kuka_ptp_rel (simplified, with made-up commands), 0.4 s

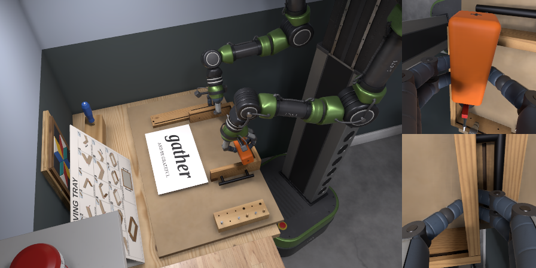R joints 19 -20 106 35 -88 85, 329 -250 914, -2 -9 -100, -27 -96 9, 9, tips 0 -13 144, 12 14 147, -12 13 146. L joints -29 -1 104 0 -82 -166, 395 20 999, -35 2 -94, 90 -29 -34, 35, tips 0 28 145, 12 -25 145, -12 -25 145. Torso joints 827. Base. Camera 893 571 1951, -33 -55 -77, -84 54 -3

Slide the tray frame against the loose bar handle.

R: PTP_REL {A1 0.75, A2 0.16, A3 -0.16, A4 -0.03, A5 -0.43, A6 -0.62}
R: GRIP(0.0)
L: GRIP(20.4)
